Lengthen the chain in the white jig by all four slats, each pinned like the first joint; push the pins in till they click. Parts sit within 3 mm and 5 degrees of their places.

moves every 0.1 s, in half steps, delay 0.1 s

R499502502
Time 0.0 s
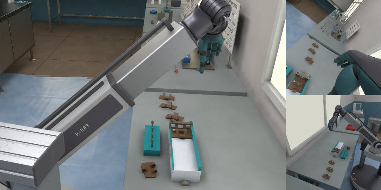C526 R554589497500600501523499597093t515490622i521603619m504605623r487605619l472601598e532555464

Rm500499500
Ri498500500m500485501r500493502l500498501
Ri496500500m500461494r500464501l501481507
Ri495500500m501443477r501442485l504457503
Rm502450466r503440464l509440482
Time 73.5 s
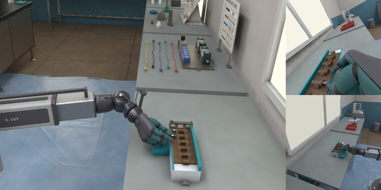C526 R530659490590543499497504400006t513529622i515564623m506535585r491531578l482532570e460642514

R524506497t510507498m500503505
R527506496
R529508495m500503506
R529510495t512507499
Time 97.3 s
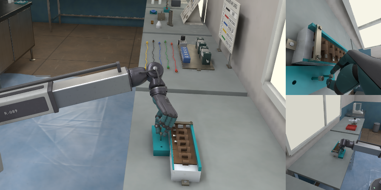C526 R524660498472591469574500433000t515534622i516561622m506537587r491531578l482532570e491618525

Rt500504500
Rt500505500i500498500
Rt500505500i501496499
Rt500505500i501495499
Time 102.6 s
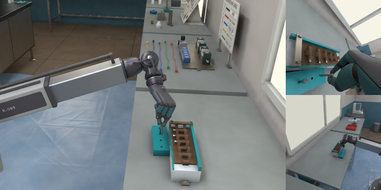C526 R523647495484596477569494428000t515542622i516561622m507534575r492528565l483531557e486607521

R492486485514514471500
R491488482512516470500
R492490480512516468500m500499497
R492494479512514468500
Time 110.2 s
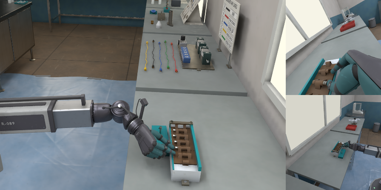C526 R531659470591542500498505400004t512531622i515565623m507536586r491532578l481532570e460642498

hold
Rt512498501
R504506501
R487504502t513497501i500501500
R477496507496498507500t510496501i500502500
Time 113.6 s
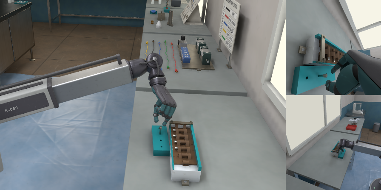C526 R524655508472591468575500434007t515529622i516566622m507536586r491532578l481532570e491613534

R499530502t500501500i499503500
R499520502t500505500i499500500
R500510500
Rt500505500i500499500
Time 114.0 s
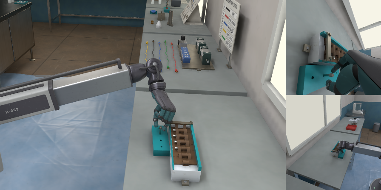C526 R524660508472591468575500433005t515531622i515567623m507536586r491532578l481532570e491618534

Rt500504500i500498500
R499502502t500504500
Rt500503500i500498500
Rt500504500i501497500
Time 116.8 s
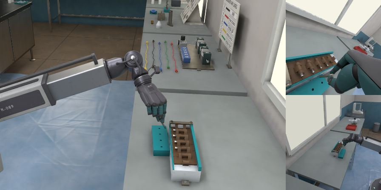C526 R521643492521598494548484414000t515540621i516560622m507532571r492529565l483531557e472606515

R491506463512516470500
R493504464512516470500
R493504464514516469500
R492506466514514471500
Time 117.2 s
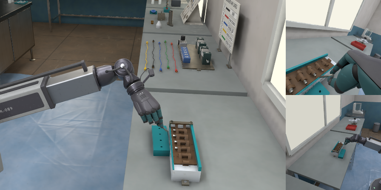C526 R520643484543590500534484407000t515540621i516560622m507532571r492529565l483531557e463611507

R492510466512514470500
R491516470512516470500
R492520472512516470500
R494522473512516468500
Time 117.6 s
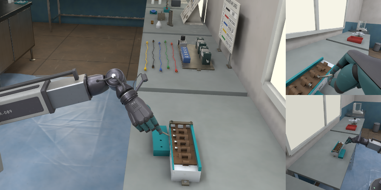C526 R519645477562578502520487403000t515540621i516560622m507532571r492529565l483531557e456617501

R493528475514514469500
R495532477514514471500
R494534479512516470500t503513495m500501499r500500498
R496534480512516470500
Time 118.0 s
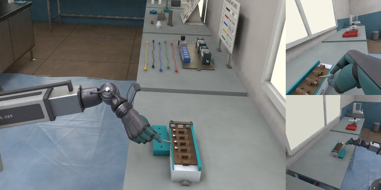C526 R518650471579562502506495400000t515540621i516560622m507532571r492529565l483531557e451627497

R498536480514514471500
R504538482512514475500
R513536487507510483500
R521532494503506490500
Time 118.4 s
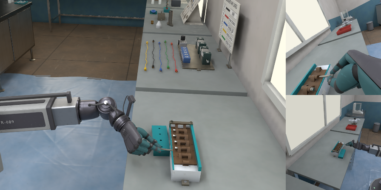C526 R519657467590544498496504400000t516540621i516559622m507533570r492529564l483531557e448638496

R515520500
hold
hold
R500502500
hold
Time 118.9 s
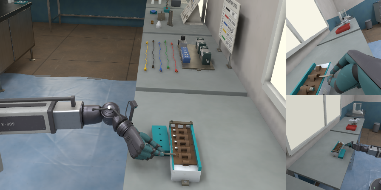C526 R521660466591542497494505400000t516540621i516559622m507533570r492529564l483531557e451643496

R502502501
R506502500
R509500499
R509500499
R508502501
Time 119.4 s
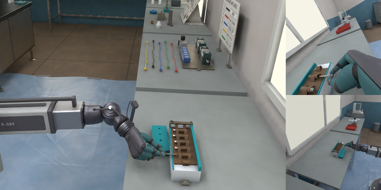C526 R523660466591542497494504400000t516540621i516559622m507533570r492529564l483531557e452643495

R508504501
R508504501
R506504500
R506502500
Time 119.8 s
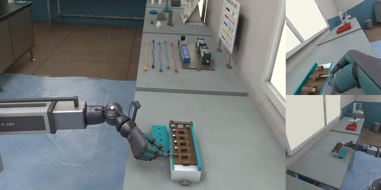C526 R524660466591542497494505400000t516540621i516559622m507533570r492529564l483531557e454643495

hold
hold
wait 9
R506504502
R510504503
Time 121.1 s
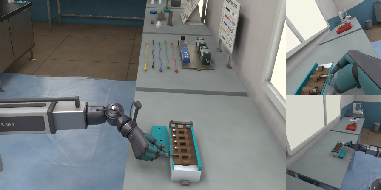C526 R525660466591542497494504400000t516540621i516559622m507533570r492529564l483531557e455643495

R514504502
R515502500
R515502500
R512502502t501510497i501491498
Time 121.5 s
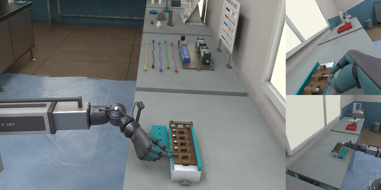C526 R528660466591542497494504400000t516540621i516559622m507533570r492529564l483531557e458643495

Rt500503499i500497499r500500499
Rt501500500i500501500r500500501
R500502500t500499499r499500500
Ri500501500r500500499
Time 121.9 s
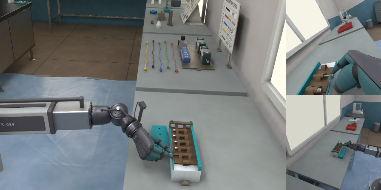C526 R529660466591542497494505400000t515538622i516561622m507533570r492529565l483531557e459643495

R497502501t501499500i500501500r500500499
R495504503t501497500i500503500
R489502501500498500500t500494501i499505501m500500504r500500503l500500503
R484502499i499503500m500501505r499501507l499500505
R482502496500498500500m500502511r499501505l499501509
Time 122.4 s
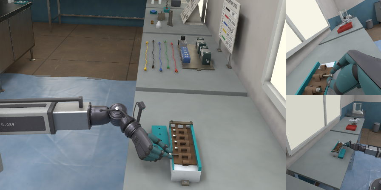C526 R528660466591542497495505400000t516535622i516564622m507533571r493529566l483531557e457643495

R483502493t500498500m500501506l500500506
R487500487500498500500m500500507r500501503l500501504
R491500482t500499500m500501506r500501503
R497502484500498500500r500501503l500501502
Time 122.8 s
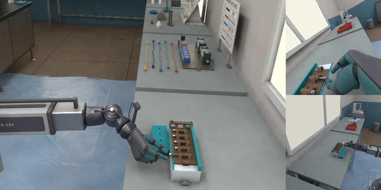C526 R524660464591542498496505400003t515531622i515565622m507534580r492530572l482531565e453643493

R504502489r499501503l500501502
R509502492500498500500m499501502r499501503l500501502
R511504497m499501502l500501502
R515504500l500500502
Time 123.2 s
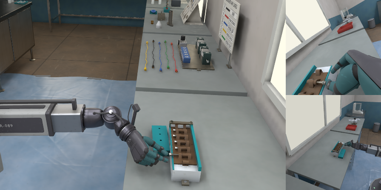C526 R525660461591542500498505400004t515531622i515565622m507535585r491531576l482532567e453643490

R518502502m500501501
R521504500
R521504500l500500501
R523504501t504498501
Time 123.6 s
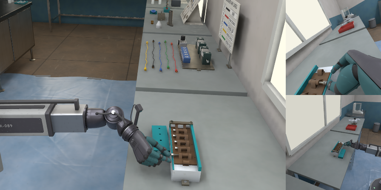C526 R527660461591542500498505400004t512532621i515565622m506536587r491532578l482532569e456643490

R523504501l500500501
R523506501t505498501
R525508502t507498502l501500501
R527508500t509498502
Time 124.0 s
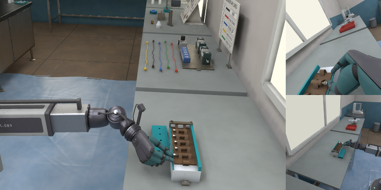C526 R529659461591542501498505400004t510532620i515565622m506536587r491532578l481532569e458642489

R529510501t510497503
R523508501t509497502l500500501
R516506501t510497502
Rt510497503
Rt511497503
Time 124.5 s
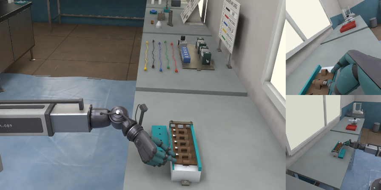C526 R531659460591542501499505400004t512532621i515565622m506536587r491532578l482532570e460642489

Rt512496503
hold
R516508503t508498501i500504501
R501506503t504499500i500501500
R483504507t503500500i501496500
R474498529i500496500
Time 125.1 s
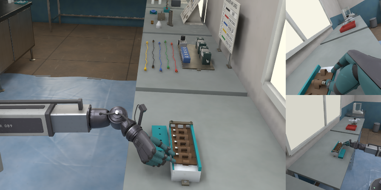C526 R530660461591542501499505400006t516531622i515567623m506536587r491532578l482532570e459642489

R472492556i500495500
R480492582t499500500i500498500
R490492598t499501500
R496492597t500508498i501494499m500499498r500499498l501500500
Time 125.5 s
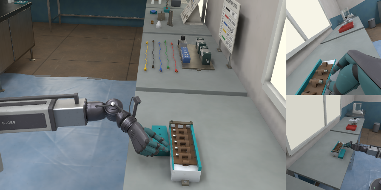C526 R525658474591542500498505400003t515531622i516562622m506536587r491532578l482532570e454641499

R499496588t500502500i500499500m500500499r501500500l501501501
R506510561t500503500i500499500
R514522530t500504499i500495499r500500499l500501500
R511518510t500500501i500499500m500500501r500499500l500500501
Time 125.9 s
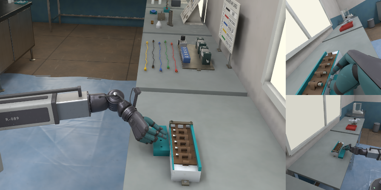C526 R525658490591542499497505400000t515535622i516559622m506536586r492532578l482532570e454641514

Rt500500501i500501500
R500504500t500499501
Rr500500499
R502502501
R512502502
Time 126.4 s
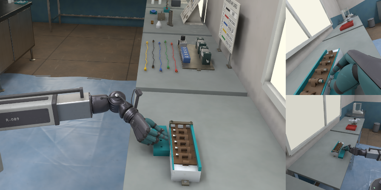C526 R526660491591542500498505400000t515536622i516559622m506536587r492531579l482532571e455642515

R520504502
R520504502
R518504502
R515504500
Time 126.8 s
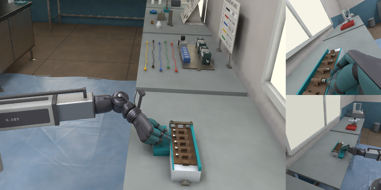C526 R530660491591542500498505400000t515536622i516559622m506536587r492531578l482532571e459642515

R513502500
R515504500
R517506499
R517506499t505499501
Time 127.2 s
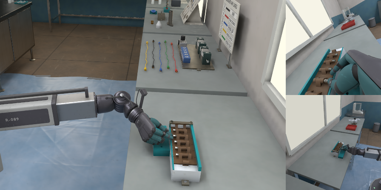C526 R531659491591542500498505400000t512537621i516559622m506536587r492531578l482532571e460642515

R520508498
Rt506498501
hold
Rt508498502
hold
R511506499t509497502
R500504500t510497502
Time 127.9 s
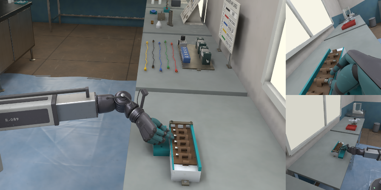C526 R532659491591542501499505400000t512537621i516559622m506536587r492531578l482532571e461642515

R485500500t510495502i499502500
R470490495499502504500t509492501i499505501
R457480488499502508500t499492500i499508501
R454464475500500513500t494491499i499510501
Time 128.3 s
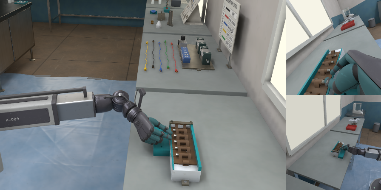C526 R529658490590543500498504400002t521532623i516561622m506536587r492531578l482532571e458641514

R457454465501500517500t494491499i500511501
R462450462500500519500t496490499i500511500
R465452466501500517500t499491500i500509500
R473464472500500513500t499494500
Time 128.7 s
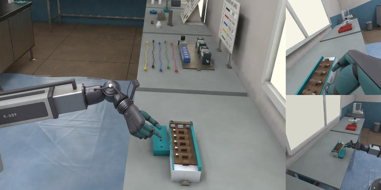C526 R519649484584554500497504400019t516521622i515574623m506536587r492531578l482532571e451629508

R483476482499500508500
R492490493
Ri500501500
hold
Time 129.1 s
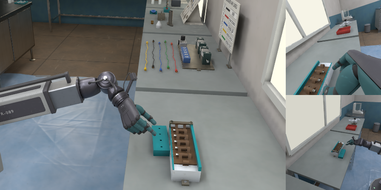C526 R514643479581559501497505400028t515515622i515579623m506536587r492531578l482532571e448621505

hold
R502502501
hold
hold
hold
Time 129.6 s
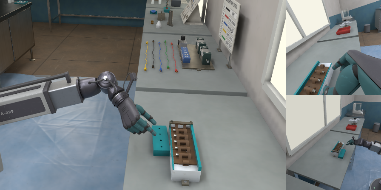C526 R514643479581559500497504400028t515515622i515580623m506536587r492531578l482532571e448621505

hold
hold
hold
hold
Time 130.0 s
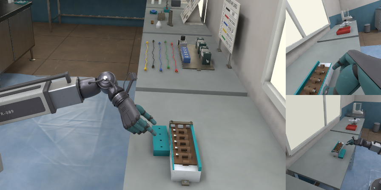C526 R514643479581559500497504400028t515515622i515580623m506536587r492531578l482532571e448621505

hold
hold
hold
hold
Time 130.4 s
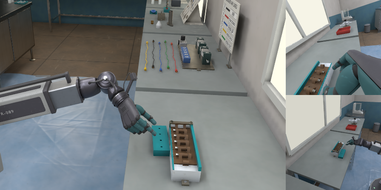C526 R514643479581559500497504400028t515515622i515580623m506536587r492531578l482532571e448621505

done
